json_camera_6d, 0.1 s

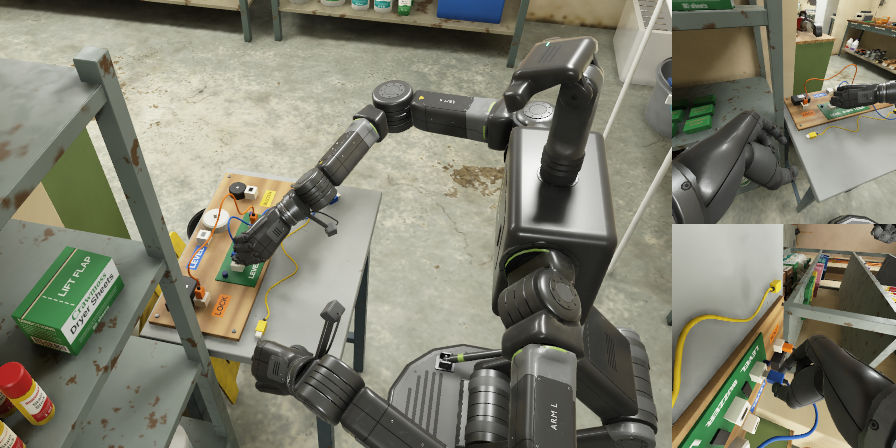R -212 63 1278, -79 25 55, -22 73 -65, 6, tips 16 31 124, 16 59 125, 7 44 67, -10 42 59, -22 41 53. L -80 216 989, 14 14 98, 98 16 -16, 23, tips 15 -20 125, 15 -74 126, 7 -43 74, -10 -40 66, -21 -39 60. Base. Camera 1910, -1 -68 -74
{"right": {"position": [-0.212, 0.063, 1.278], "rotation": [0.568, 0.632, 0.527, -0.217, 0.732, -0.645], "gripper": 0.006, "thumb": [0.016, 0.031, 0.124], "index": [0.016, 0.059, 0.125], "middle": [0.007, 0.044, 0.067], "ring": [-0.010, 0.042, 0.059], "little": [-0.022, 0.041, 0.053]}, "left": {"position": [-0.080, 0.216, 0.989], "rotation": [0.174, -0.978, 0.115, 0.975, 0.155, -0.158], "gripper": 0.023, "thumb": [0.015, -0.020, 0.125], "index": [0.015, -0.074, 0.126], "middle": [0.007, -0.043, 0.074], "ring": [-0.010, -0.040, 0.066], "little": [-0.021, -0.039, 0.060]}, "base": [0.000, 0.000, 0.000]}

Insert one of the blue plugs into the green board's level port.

{"right": {"position": [-0.210, 0.065, 1.281], "rotation": [0.568, 0.641, 0.516, -0.222, 0.723, -0.654], "gripper": 0.000, "thumb": [0.017, 0.038, 0.123], "index": [0.017, 0.054, 0.124], "middle": [0.007, 0.044, 0.066], "ring": [-0.010, 0.042, 0.058], "little": [-0.021, 0.041, 0.053]}, "left": {"position": [-0.080, 0.216, 0.989], "rotation": [0.174, -0.978, 0.115, 0.975, 0.155, -0.158], "gripper": 0.023, "thumb": [0.015, -0.020, 0.125], "index": [0.015, -0.074, 0.126], "middle": [0.007, -0.043, 0.075], "ring": [-0.010, -0.040, 0.065], "little": [-0.021, -0.039, 0.060]}, "base": [0.000, 0.000, 0.000]}
